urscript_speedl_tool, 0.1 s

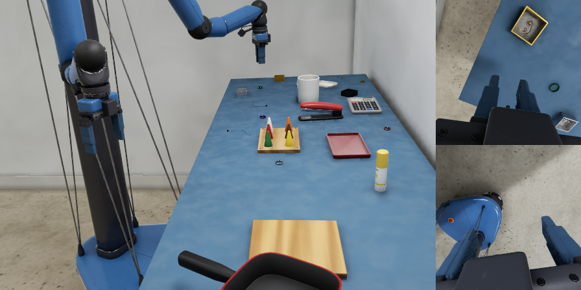R -318 402 1078, 0 100 0, -50 0 -87, 94. L 165 413 2026, 0 100 0, 18 0 -98, 28. Base. Camera 1370, -3 37 93, 100 7 0

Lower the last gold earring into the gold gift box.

speedl(in_tool([0.000, 0.000, 0.000, 0.00, 0.00, 0.00]), a=5) # right
rq_move(0) # right
speedl(in_tool([0.000, 0.000, 0.000, 0.00, 0.00, 0.00]), a=5) # left
rq_move(178) # left
set_base([0.000, 0.048, -0.08])
